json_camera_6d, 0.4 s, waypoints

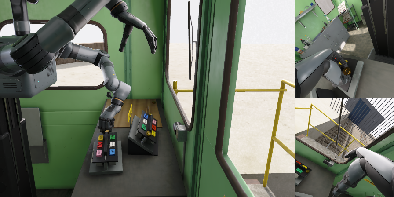R -39 -183 938, -1 95 31, 100 3 -5, 96, tips 17 -13 122, 29 106 123, 6 107 125, -18 107 121. L -203 162 1271, -1 95 32, 55 -26 80, 10, tips 17 -27 123, 25 -63 124, 6 -44 75, -13 -40 66. Base. Camera 639, 1 -95 -31
{"right": {"position": [-0.039, -0.183, 0.938], "rotation": [0.059, -0.311, 0.949, 0.998, 0.027, -0.053], "gripper": 0.096, "thumb": [0.017, -0.013, 0.122], "index": [0.029, 0.106, 0.123], "middle": [0.006, 0.107, 0.125], "ring": [-0.018, 0.107, 0.121]}, "left": {"position": [-0.203, 0.162, 1.271], "rotation": [-0.838, -0.185, 0.514, 0.546, -0.258, 0.797], "gripper": 0.010, "thumb": [0.017, -0.027, 0.123], "index": [0.025, -0.063, 0.124], "middle": [0.006, -0.044, 0.075], "ring": [-0.013, -0.040, 0.066]}, "base": [0.000, 0.000, 0.000]}

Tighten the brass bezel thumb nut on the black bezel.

{"right": {"position": [-0.039, -0.183, 0.937], "rotation": [0.059, -0.312, 0.948, 0.998, 0.028, -0.053], "gripper": 0.096, "thumb": [0.017, -0.013, 0.122], "index": [0.029, 0.106, 0.124], "middle": [0.006, 0.107, 0.125], "ring": [-0.018, 0.107, 0.121]}, "left": {"position": [-0.205, 0.162, 1.270], "rotation": [-0.135, -0.316, 0.939, 0.991, -0.033, 0.132], "gripper": 0.000, "thumb": [0.021, -0.065, 0.106], "index": [0.022, -0.029, 0.105], "middle": [0.006, -0.044, 0.070], "ring": [-0.013, -0.040, 0.061]}, "base": [0.000, 0.000, 0.000]}
